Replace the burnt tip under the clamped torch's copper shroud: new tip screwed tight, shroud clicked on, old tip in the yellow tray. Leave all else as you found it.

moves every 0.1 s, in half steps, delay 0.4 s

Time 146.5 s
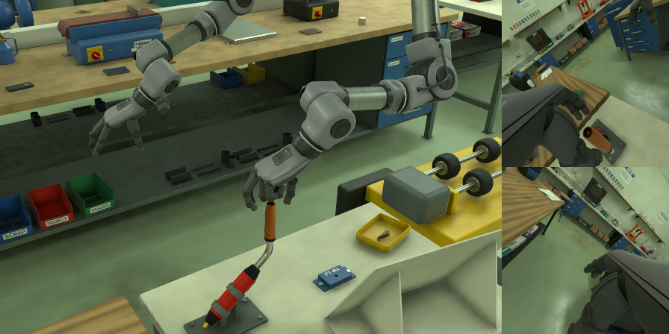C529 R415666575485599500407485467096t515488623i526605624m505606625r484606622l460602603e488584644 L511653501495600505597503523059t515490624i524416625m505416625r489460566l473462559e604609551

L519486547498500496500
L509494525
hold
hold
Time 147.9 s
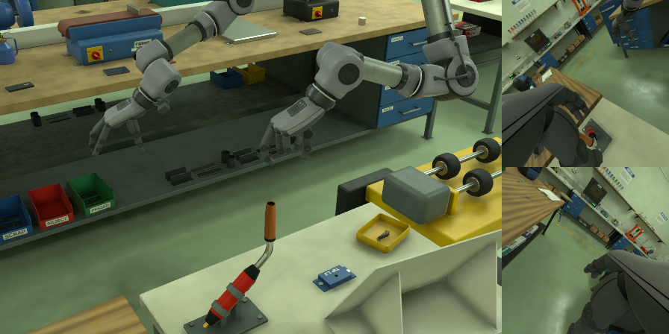C529 R415666575485599500407485467096t515488623i526605624m505606625r484606622l460602603e488584644 L520641521500600501597500523060t515491624i524416625m505416625r489460566l473463559e615611559

done
